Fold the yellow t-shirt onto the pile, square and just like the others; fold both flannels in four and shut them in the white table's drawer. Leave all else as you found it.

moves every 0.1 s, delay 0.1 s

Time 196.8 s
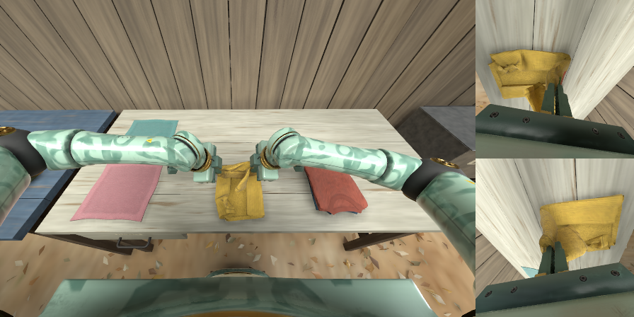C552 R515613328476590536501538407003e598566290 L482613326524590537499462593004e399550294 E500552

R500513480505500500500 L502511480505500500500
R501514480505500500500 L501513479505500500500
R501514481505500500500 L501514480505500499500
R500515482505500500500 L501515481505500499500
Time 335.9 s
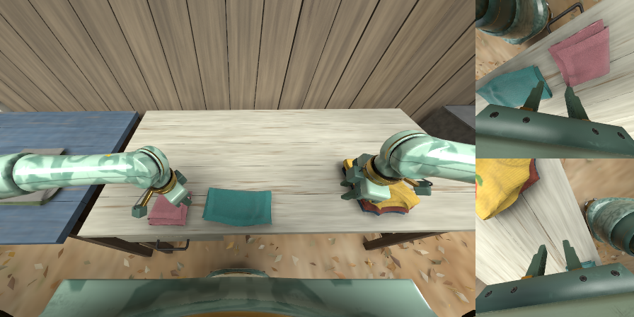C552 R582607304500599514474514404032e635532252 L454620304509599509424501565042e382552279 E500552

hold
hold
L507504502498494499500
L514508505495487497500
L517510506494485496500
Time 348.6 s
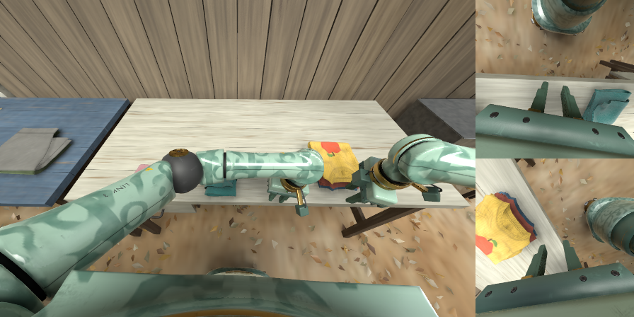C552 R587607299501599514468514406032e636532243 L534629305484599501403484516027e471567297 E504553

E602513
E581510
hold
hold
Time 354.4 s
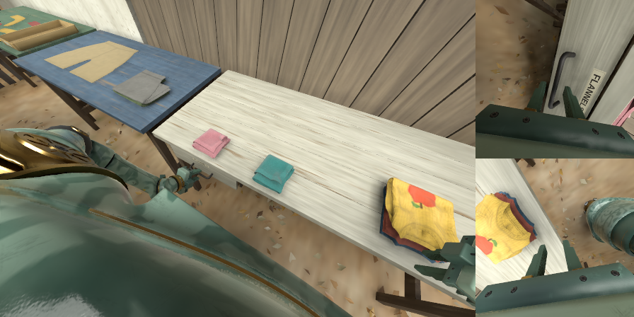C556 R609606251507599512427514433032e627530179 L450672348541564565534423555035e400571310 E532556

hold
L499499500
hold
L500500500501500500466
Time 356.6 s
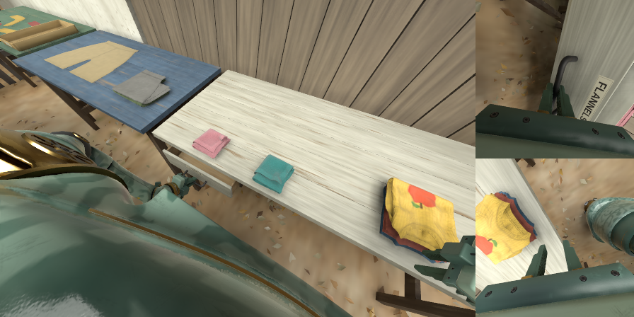C556 R609606251507599512427513433032e626530179 L444674338541564565533423554010e396571305 E532556

L495499495500501501500
hold
hold
L491499488
L486499480
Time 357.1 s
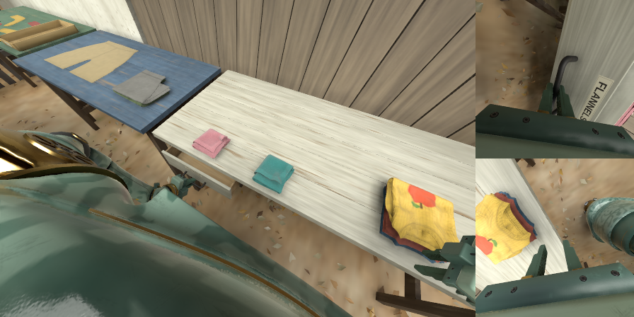C556 R609606251507599512427513433032e626530179 L443674337541564565533423555010e396571305 E532556

L483499476
L484499477
L484499477e495498496
L484499477e496498496
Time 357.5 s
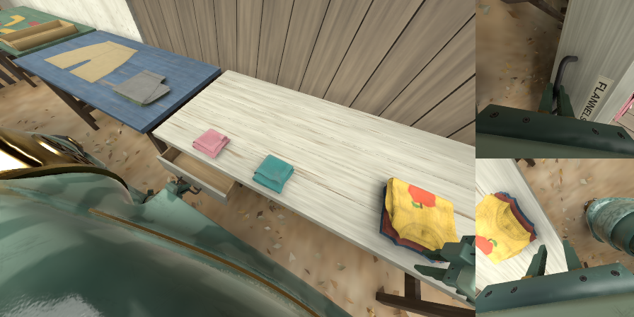C556 R609606251507599512427513433032e626530179 L438674328541564565533423554010e393571303 E532556

L484499477e495498495
L483499476
L483499476
L483499477500500501500
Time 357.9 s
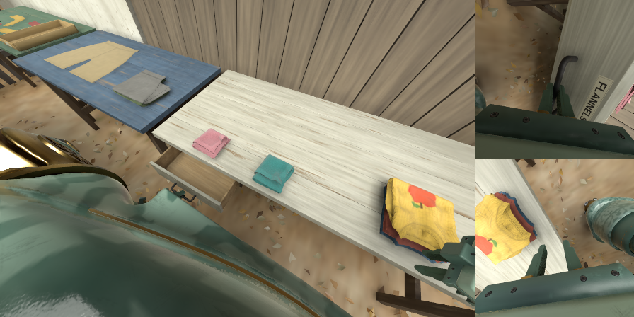C556 R609606251507599512427513433032e626530179 L433674320541564565533423554010e392571301 E532556

L483499477
L484499478
L488499485
hold
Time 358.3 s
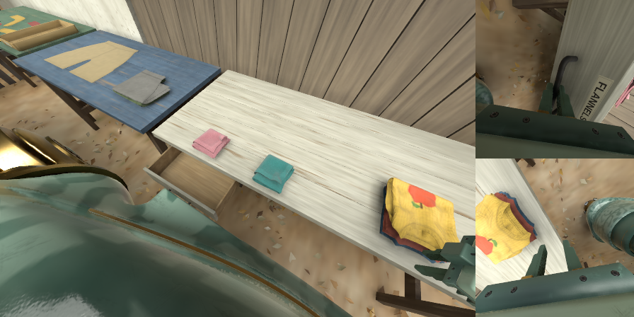C556 R609606251507599512427514433032e626530179 L428674312541563566533423554010e390572297 E532556

hold
L495499497
L495499496
L492499493
L490499488
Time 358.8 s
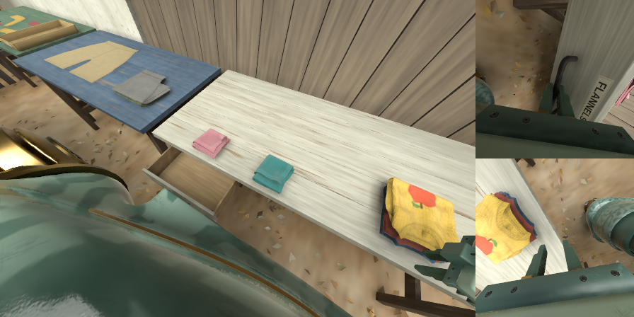C556 R609606251507599512427513433032e626530179 L428674311541563566533423554010e390572296 E532556

L489499486
L489499486
L489499485
L489499485
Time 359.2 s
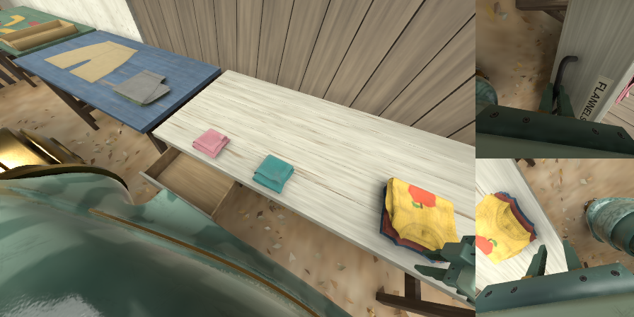C556 R609606251507599512427513433032e626530179 L425674307541563566533423554010e389572295 E532556

L489499485
L489499486499500501500
L489499486
L489499485
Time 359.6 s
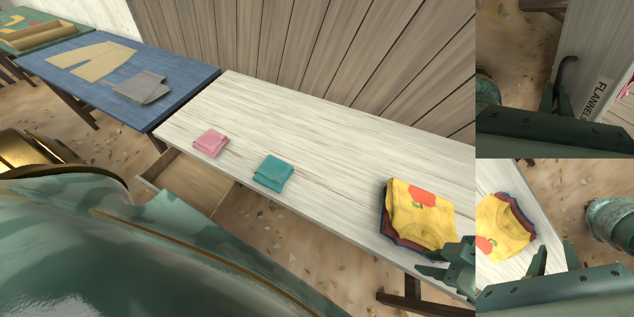C556 R609606251507599512427514433032e626530179 L423674302541563566533423554010e389573293 E532556

L489499485
L490499486
L492499490
hold
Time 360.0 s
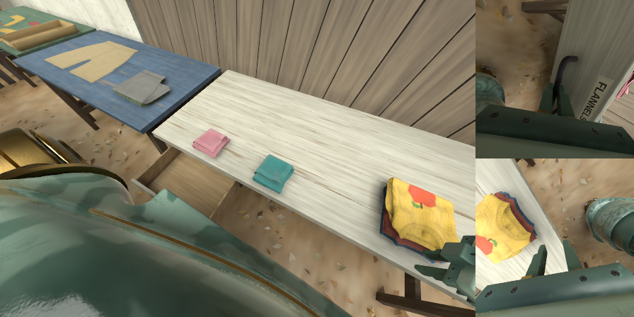C556 R609606251507599512427514433032e626530179 L420674298541563566534423554010e388573291 E532556

hold
L497499497499500501513
L498500499499500501522
hold
hold
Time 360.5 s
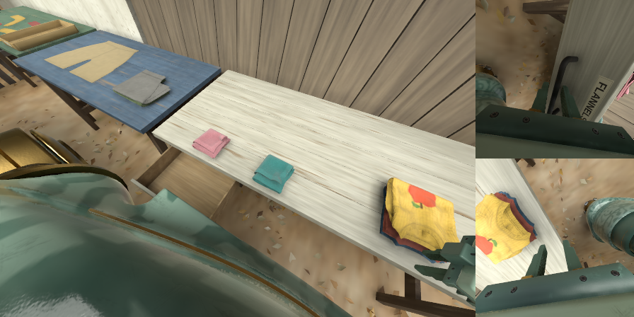C556 R609606251507599512427514433032e627530179 L420674298541564565534423554032e388573291 E532556

hold
L499497499
L492487490499500501500e496490504
L484475482497500502500
L483466490494499503500
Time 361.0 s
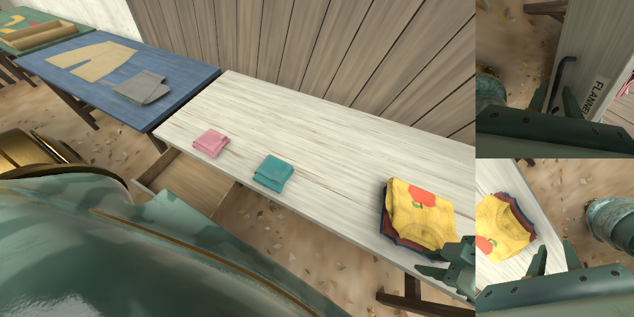C556 R609606251507599512427514433032e627530179 L417670295540566564535425556032e386569292 E532556

L486461501491498503500
L487458510488496503500
L486458512485494502500
L487464513485493502500
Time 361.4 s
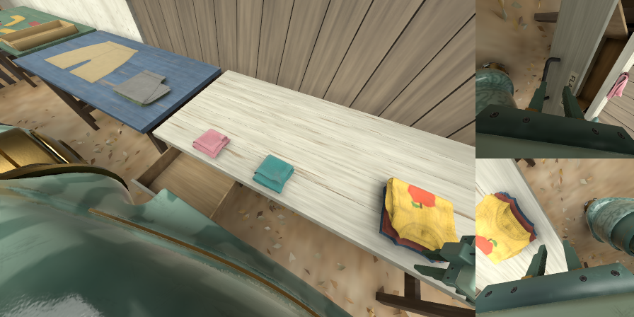C556 R609606251507599512427514433032e627531179 L412656295534575557536434566032e382552298 E532556

L489472513487493501500
L491481514488492500500
L494488515489491500500
L496491518490491499500
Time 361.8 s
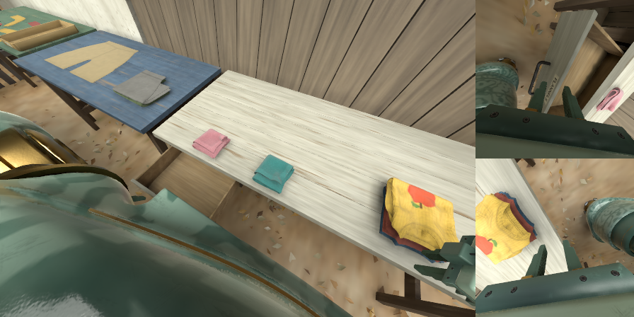C556 R609606251507599512427514433032e627531179 L406643301526587543526451583032e381527304 E532556

L498493520490490499500
L500494522490489498500
L502495524490489498500
L503495526490488498500
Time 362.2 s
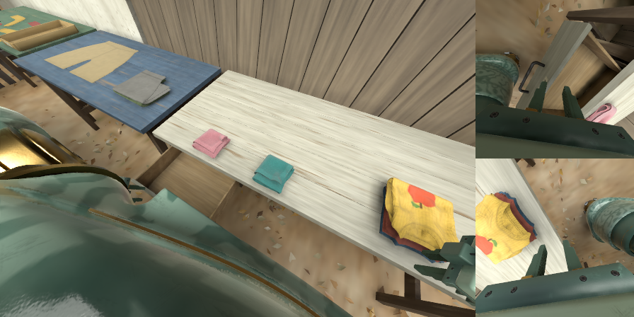C556 R609606251507599512427514433032e627531179 L406640309523591535513462592032e382520304 E532556

L504496526490487498500
L505496526491487498500
L507496526491487498500
L507495525491487499500
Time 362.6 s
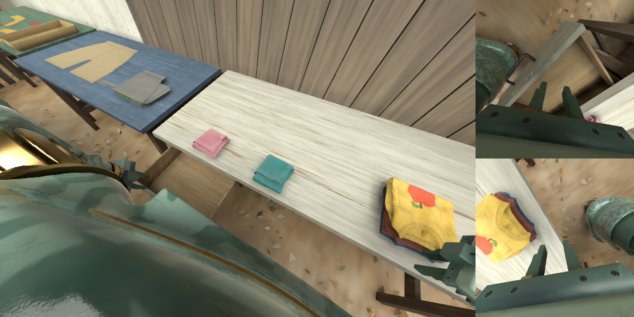C556 R609606251507599512427514433032e627531179 L408638320521594526494475597032e384515305 E532556

L508494524491487499500
L509494523492487499500
L509493523492487499503
L510493523492487499500
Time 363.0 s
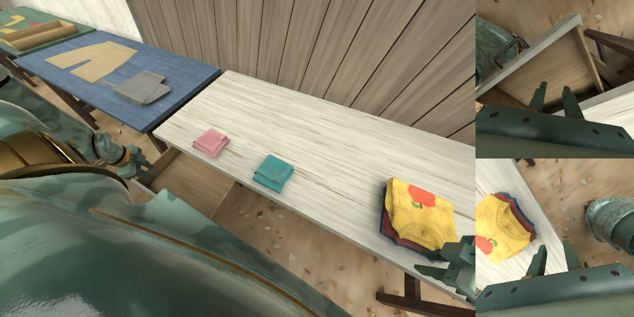C556 R609606251507599512427514433032e627531179 L412636332519597516472490595032e392511313 E532556

L511493524492487500503
L511493524493487500500
L511493525493487500504
L512492526493487500500
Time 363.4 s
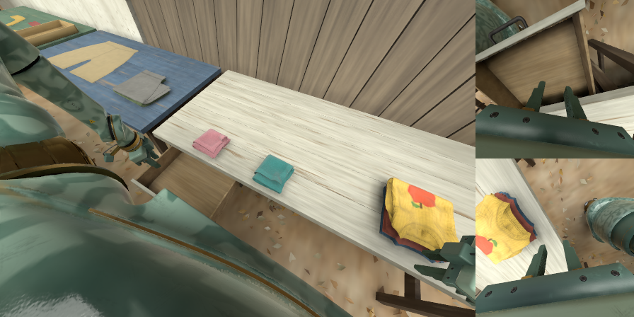C556 R609606251507599512427514433032e627530179 L416633341517598509456499590038e400509320 E532556

L513492525493487501503
L514493525493486501500
L513493524494487500500
L508495515496492500500
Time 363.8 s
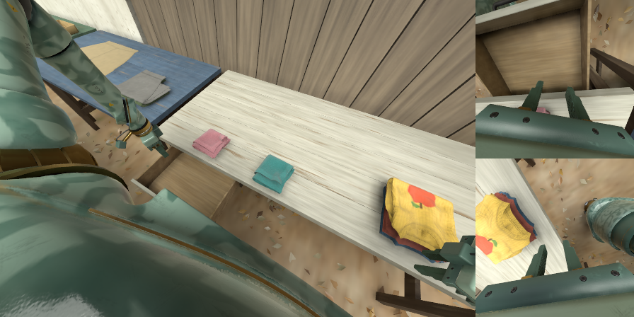C556 R609606251507599512427514433032e626530179 L423630353516599502437509577045e415507330 E532556

hold
L500500500
L500500499
hold
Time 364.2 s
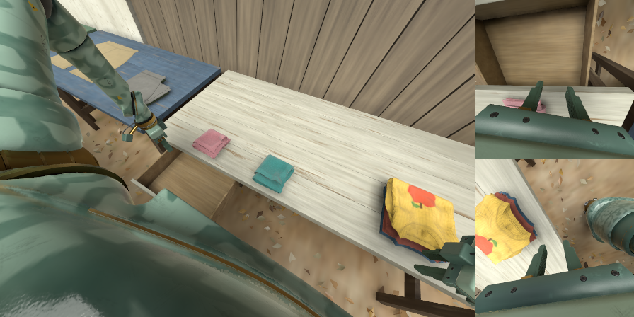C556 R609606251507599512427514433032e627531179 L425629356516599500433511574045e417507331 E532556

L499499502501499500500
L497497506503497499500
L493494512505494498500
L489492518508491498500
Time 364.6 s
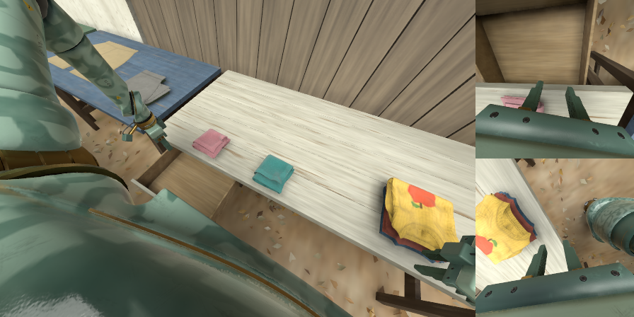C556 R609606251507599512427514433032e626530179 L424628358517598503431510572045e416506330 E532556

L485490523510488498500
L482488526512485497500
L477486528514482497500e475499483
L472487528514479496500e474502482
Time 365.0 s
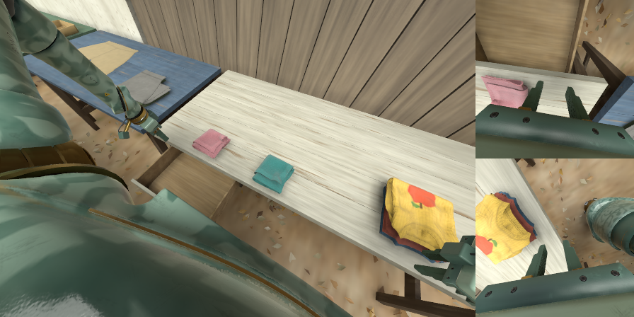C556 R609606251507599512427514433032e627531179 L415622369518595525416501555045e405505323 E532556

L468490526513476496500
L466494522512474496500
L467499515510473496500
L470506509508473495500e471524478
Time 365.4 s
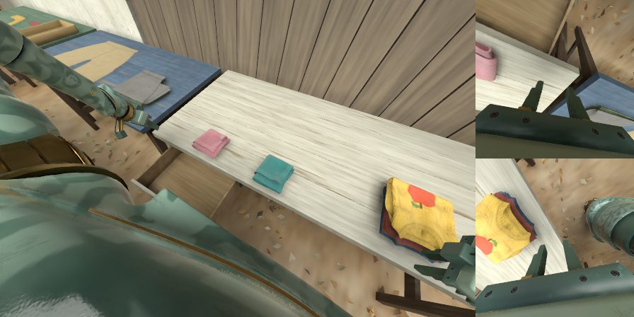C556 R609606251507599512427514433032e627531179 L401620378510588546402500520045e393510315 E532556

L477515504504474494500e474528479
L486522499500476494500e479535484
L496526497496479496500e486536490
L508527497493485498500e492536494
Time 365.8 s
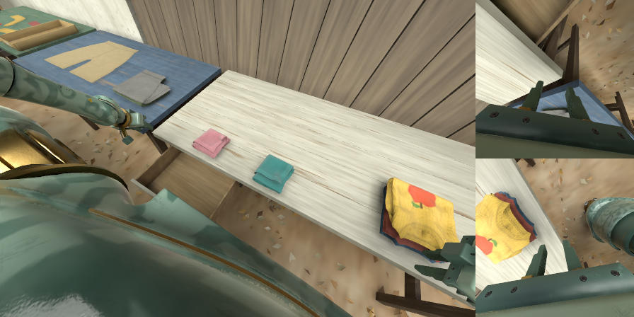C556 R609606251507599512427514433032e627530179 L394626378501587550401508488045e386519309 E532556

L518524497491493501500e497535499
L527519498488502502500
L535512499485510503500
L542504499484516502500e511525512
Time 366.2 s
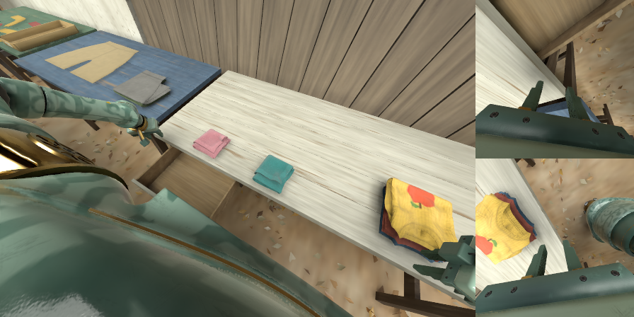C556 R609607251507599512427514433032e627531179 L405638377498595532401504484045e385538309 E532556

L547497498484522500500
L551489498484526498500
L551484497486528496500e517513517
L547481497488528495500e517508516
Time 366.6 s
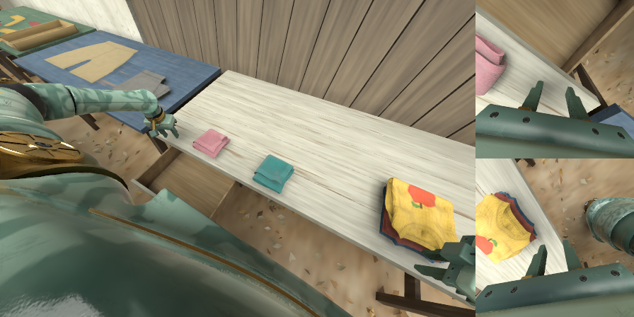C556 R609606251507599512427514433032e627530179 L426634376509599509402507519045e391545315 E532556

L543479497490527494500e517505516
L537479496492524494500
L531480497495521494500
L524483497496517495500
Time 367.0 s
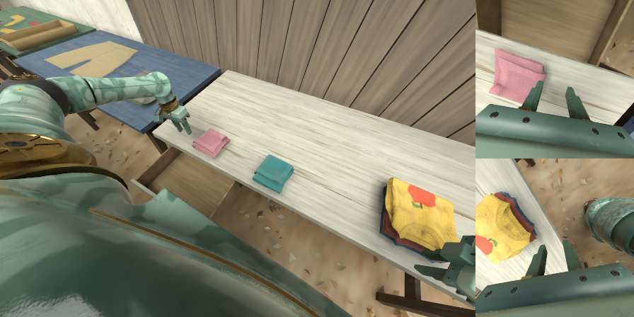C556 R609606251507599512427514433032e626530179 L441626374517598493415518549045e396546320 E532556

L517486498497513497500
L510492499499507498500e505497505
L503496499500503499500
hold
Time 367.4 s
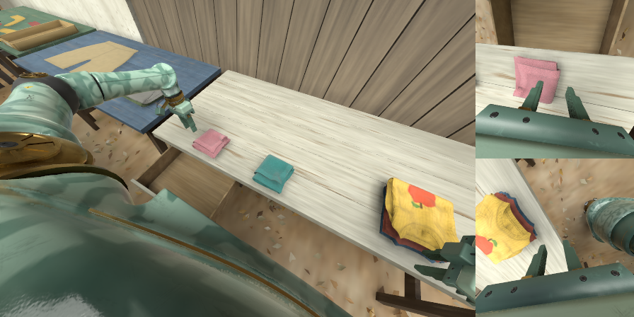C556 R609606251507599512427514433032e626531179 L448621374520597488425524561045e400547322 E532556

hold
L500500500
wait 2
L509510505498499498503
L518519510497499497505
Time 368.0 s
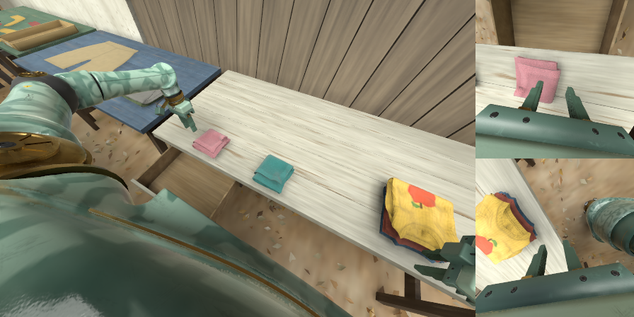C556 R609606251507599512427514433032e627530179 L448621374521597487425524561045e401548324 E532556

L521523511497499497500
L518520510498499497500
L513518507
L508516504500500499500
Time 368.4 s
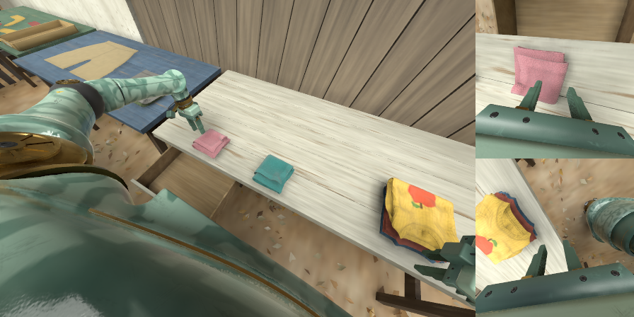C556 R609606251507599512427514433032e626530179 L456631379526595483425531559050e411555328 E532556

L504516501500500499500
L502515500
L501513500
L501511499
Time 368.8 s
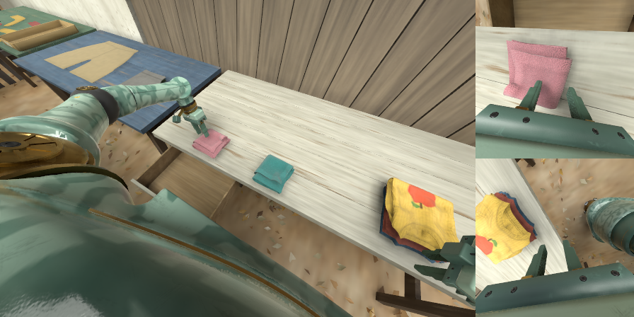C556 R609606251507599512427514433032e627530179 L458638379527595483425531559050e415558328 E532556

L500510499
L500509500
L500505500
hold
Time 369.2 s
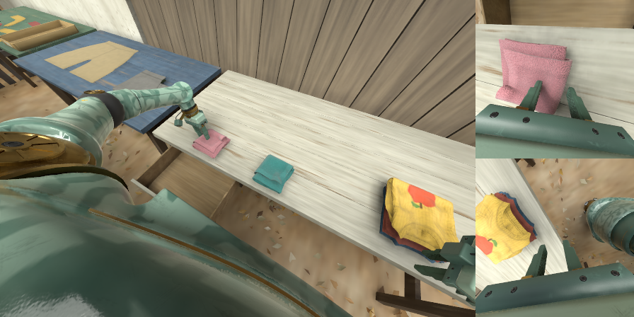C556 R609606251507599512427514433032e627531179 L458641380526595483425531559049e416560329 E532556

hold
hold
L500504499499500499495
L501504499499500499490
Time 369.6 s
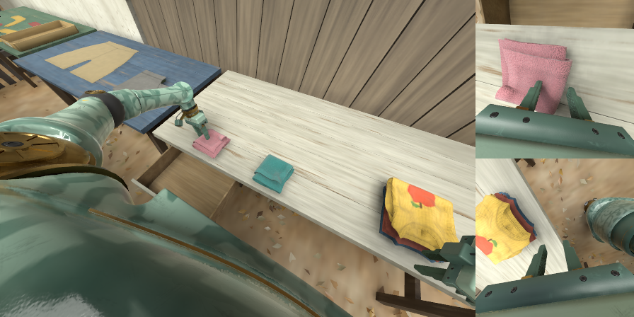C556 R609606251507599512427514433032e626531179 L458641380526595484425531559049e416560329 E532556

L502503498499500498500
L503502497500500498491
L504501497499500498490
L503500498499500499496
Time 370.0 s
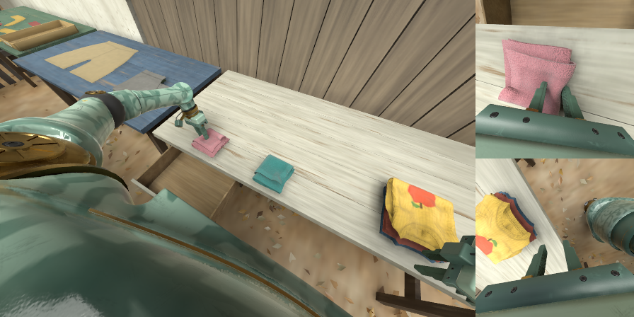C556 R609606251507599512427514433032e627531179 L459641379527595483425532558030e416560328 E532556

L503500498499500499500
L502500498500500499494
L502499498500500499500
L501499498499500499493
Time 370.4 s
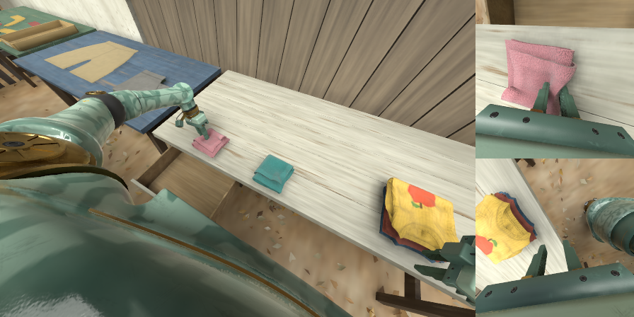C556 R609606251507599512427514433032e627530179 L460641378529594482426534558022e416560328 E532556

L502500498
L502500498499501499491
L502500497500501499491
L502500497500500499495
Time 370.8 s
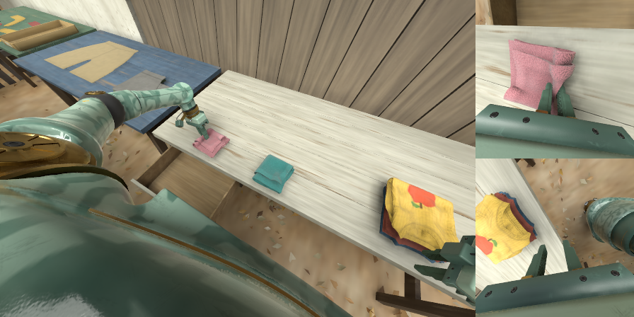C556 R609606251507599512427514433032e627530179 L460640378530593481427536558011e416560328 E532556

L502500498499500499500
L502501498499500499495
L503501497499500499495
L502501497
